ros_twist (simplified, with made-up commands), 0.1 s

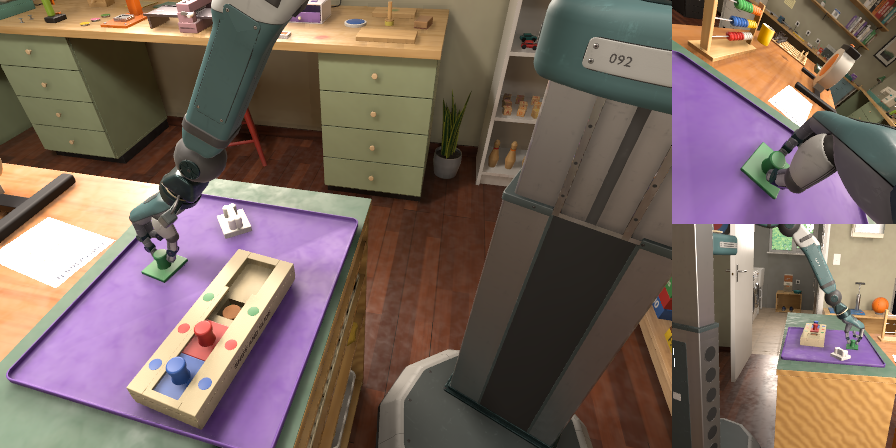R 354 -598 37, 11 2 -99, 28 -96 1, 10, tips 15 27 124, 16 62 126, 6 44 68. Base. Camera 597 4 568, -60 -48 -64, -61 80 -2

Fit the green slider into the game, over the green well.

twist: {linear: {x: -0.003, y: 0.000, z: 0.007}, angular: {x: 0.07, y: -0.40, z: -0.53}}
gripper: {position: 0.000}
thumb: {thumb_x: 0.000, thumb_y: 0.000, thumb_z: 0.000}
index: {index_x: 0.000, index_y: 0.000, index_z: 0.000}
middle: {middle_x: 0.000, middle_y: 0.000, middle_z: 0.000}
cmd_vel: {linear: {x: 0.000, y: 0.000}, angular: {z: 0.00}}
